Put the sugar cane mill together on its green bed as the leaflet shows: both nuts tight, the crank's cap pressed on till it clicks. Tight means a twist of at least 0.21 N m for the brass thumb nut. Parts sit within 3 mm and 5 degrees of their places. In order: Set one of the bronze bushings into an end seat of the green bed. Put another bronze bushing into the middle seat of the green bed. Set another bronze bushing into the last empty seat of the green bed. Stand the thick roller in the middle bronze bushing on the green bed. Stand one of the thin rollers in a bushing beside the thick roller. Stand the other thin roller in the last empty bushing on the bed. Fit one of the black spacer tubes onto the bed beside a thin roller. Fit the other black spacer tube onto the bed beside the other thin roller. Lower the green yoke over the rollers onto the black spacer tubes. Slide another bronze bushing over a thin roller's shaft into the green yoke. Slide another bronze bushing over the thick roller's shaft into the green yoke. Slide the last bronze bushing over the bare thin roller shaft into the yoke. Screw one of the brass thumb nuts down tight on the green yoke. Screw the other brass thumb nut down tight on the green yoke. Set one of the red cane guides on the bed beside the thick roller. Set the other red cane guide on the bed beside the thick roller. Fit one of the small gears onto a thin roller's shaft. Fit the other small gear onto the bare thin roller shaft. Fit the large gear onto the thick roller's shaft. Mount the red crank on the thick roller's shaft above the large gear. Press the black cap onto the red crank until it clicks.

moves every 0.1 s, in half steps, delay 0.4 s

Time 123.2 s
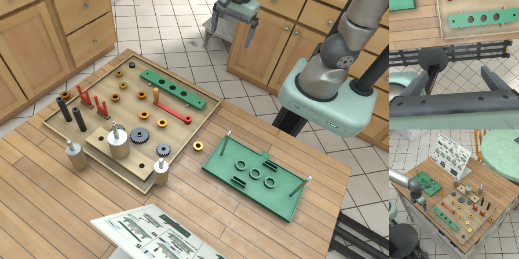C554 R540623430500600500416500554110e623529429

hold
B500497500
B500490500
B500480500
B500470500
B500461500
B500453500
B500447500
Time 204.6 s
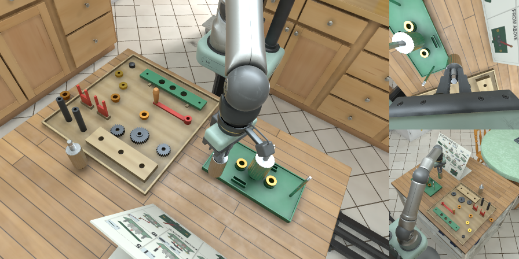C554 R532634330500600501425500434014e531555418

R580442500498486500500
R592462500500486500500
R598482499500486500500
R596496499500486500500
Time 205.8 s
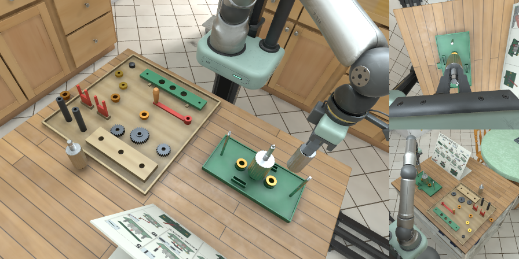C554 R579625330499600500444500417014e551555415

R498520502
hold
hold
R500494500
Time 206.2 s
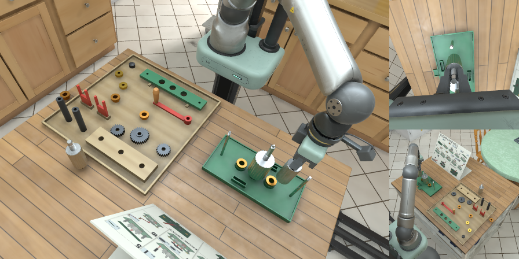C554 R579642330499600500444500417014e550558412

hold
R495496503
R493496507498500498500
R491496506
R491496506
R491498506
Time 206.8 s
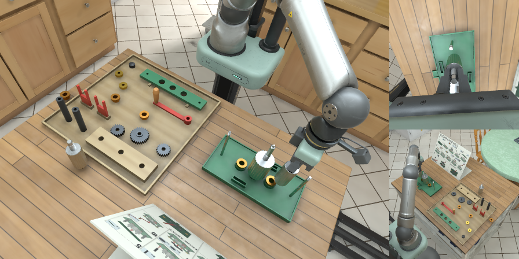C554 R579644330499600500444500417014e550559412

R490496508
R491496506
R493498507
R495500505
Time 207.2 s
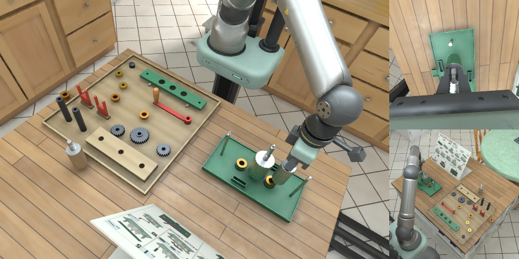C554 R577644331500600499444500417014e548558413

R498502502
R498504500
R500506500
R500506502
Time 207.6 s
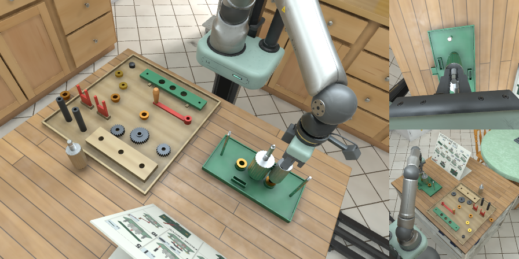C554 R575645332500600499444500417014e547556414

R500506500
R500506500
R500506500
R500504502498500500500
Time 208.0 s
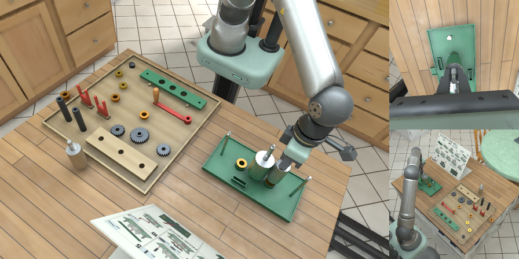C554 R574647332500600500444500417014e547557413

R500504502
hold
R500498500
hold
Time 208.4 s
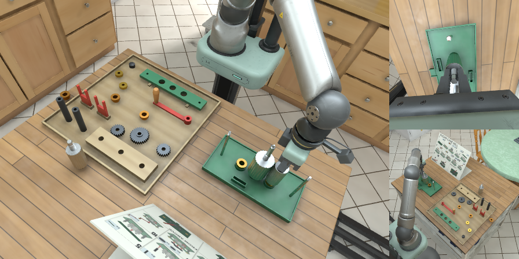C554 R574649332500600500444500417014e547558413

hold
R500500500500500500512
hold
hold
hold
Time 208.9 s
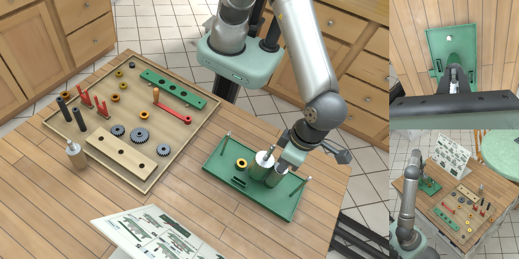C554 R574651333501600499444499417014e547558413

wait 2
R496472501
R492440500500502500500
R484416501500504500500
R471412502500506498500
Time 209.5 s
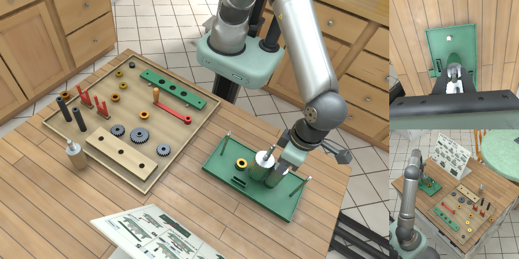C554 R574651332501600499444499417026e547558413

R444430505500512498500
R418458504498518500500
R404482503498522500500
R399494506498522498500
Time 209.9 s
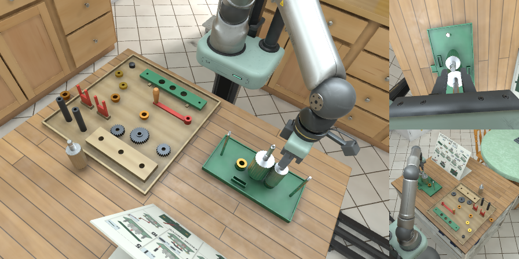C554 R572639333501600499442499418026e546554416

R397500506498522498500
R395502505498522500500
R397500506498522500500
R397500506496522499500
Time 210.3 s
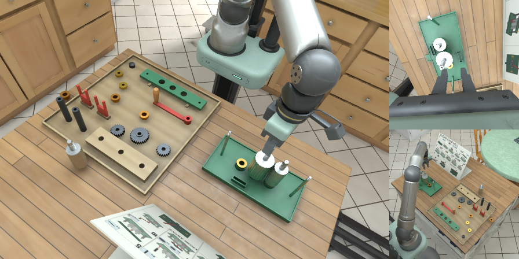C554 R556629334501600497433499426026e540550422

R395500505496522499500
R397500504498522498500
R397500504498522498500
R395500505498522500500
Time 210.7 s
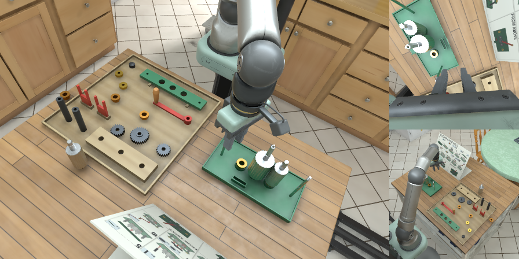C554 R533629335502600496421499439026e533548425

R397500506498522500500
R397500506498524500500
R397502506496524499500
R397500506496522499500
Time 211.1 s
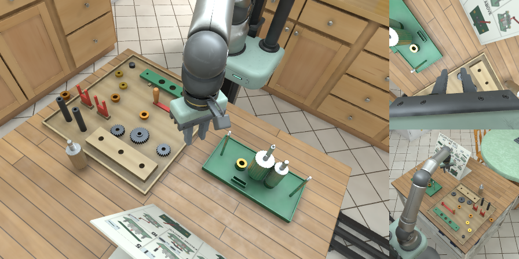C554 R510629336503600493412499453026e525549427

R395500505498522498500
R395500503498522498500
R397502506496522499500
R399504506496522499500
